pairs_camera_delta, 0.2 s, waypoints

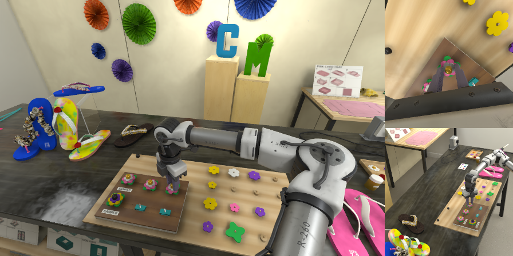R -70 199 613, 0 85 53, 64 40 -65, 28. Base. Camera 555, 0 -85 -53

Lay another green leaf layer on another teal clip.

position x=+1 y=-6 z=-5 grip=+29 | base forward=+0 left=+0 turn_left=+0.0
